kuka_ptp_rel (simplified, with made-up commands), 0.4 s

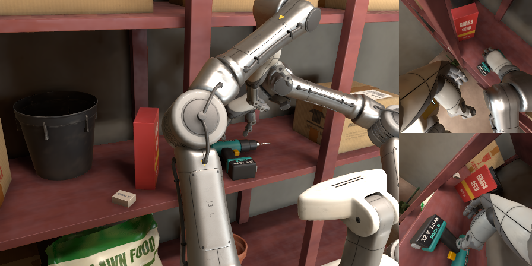R joints 116 64 -78 92 121 -64 -26, 664 -121 140, 30 -5 -95, 21 98 2, 62, tips 12 12 134, 25 90 135, 6 90 135, -11 90 131. L joints 145 34 -73 64 133 -107 156, 483 -116 334, 5 -71 -71, -25 -69 67, 69, tips 12 -8 134, 25 -93 136, 6 -93 135, -11 -94 131. Torso joints 851. Camera -264 486 612, 82 -42 -39, -44 -89 4

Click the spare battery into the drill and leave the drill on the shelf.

END
